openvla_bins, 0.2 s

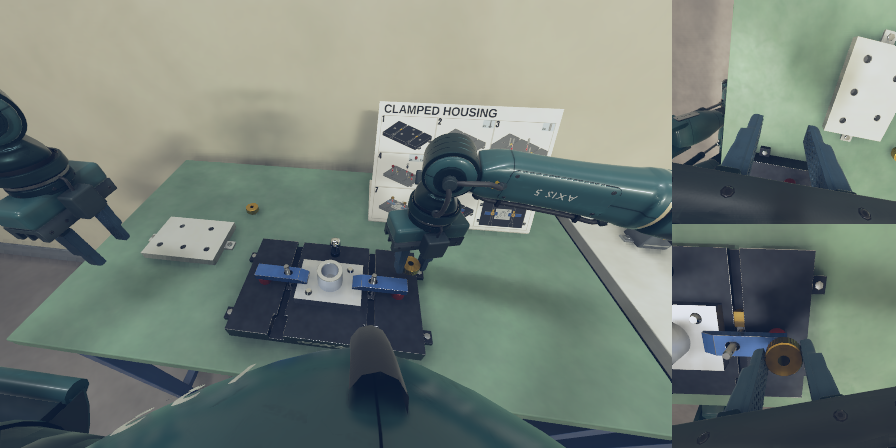R 136 73 456, -1 70 72, 99 -9 10, 33. L -364 34 398, -1 70 71, 14 -70 70, 42. Base. Head 7 46. Camera 493, 0 -70 -72

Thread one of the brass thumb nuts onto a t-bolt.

99 120 114 128 107 105 0 128 128 128 128 128 128 96 128 128 128 128 128
